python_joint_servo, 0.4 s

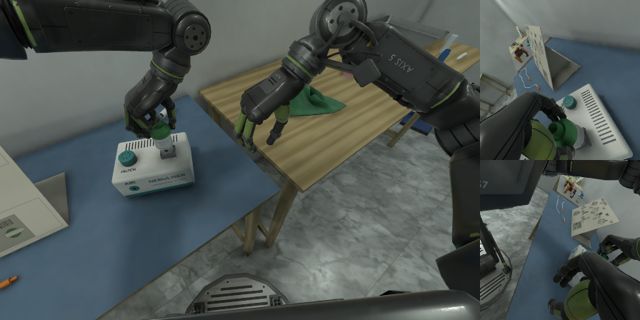R joints 85 40 -63 107 -62 83 145, 372 -74 198, -4 2 -100, -26 96 3, 26, tips 15 26 124, 23 67 125, 6 67 125, -10 40 66, -21 39 60. L joints 120 16 -117 87 113 -112 167, 455 153 178, 0 0 -100, 30 -95 0, 41, tips 15 -17 125, 24 -72 126, 6 -73 126, -10 -43 56, -22 -41 51. Torso joints 328. Base. Camera 98 -7 490, 62 -5 -78, -8 -100 0
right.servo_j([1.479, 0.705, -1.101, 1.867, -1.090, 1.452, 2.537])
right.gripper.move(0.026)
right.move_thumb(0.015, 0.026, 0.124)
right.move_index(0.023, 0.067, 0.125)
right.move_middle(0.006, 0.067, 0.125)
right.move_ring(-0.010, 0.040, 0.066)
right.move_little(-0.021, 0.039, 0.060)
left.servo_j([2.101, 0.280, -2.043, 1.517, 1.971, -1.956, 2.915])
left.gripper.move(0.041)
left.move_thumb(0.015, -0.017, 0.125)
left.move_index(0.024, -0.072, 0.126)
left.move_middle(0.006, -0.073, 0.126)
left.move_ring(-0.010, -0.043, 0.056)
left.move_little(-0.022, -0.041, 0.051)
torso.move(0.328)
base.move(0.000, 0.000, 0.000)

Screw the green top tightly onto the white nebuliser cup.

right.servo_j([1.477, 0.706, -1.103, 1.867, -1.091, 1.450, 2.536])
right.move_index(0.024, 0.068, 0.125)
right.move_middle(0.006, 0.068, 0.125)
left.servo_j([2.125, 0.264, -2.110, 1.531, 1.994, -1.892, 2.909])
left.gripper.move(0.026)
left.move_thumb(0.015, -0.026, 0.124)
left.move_index(0.023, -0.068, 0.125)
left.move_middle(0.006, -0.067, 0.125)
left.move_little(-0.022, -0.042, 0.052)
torso.move(0.329)
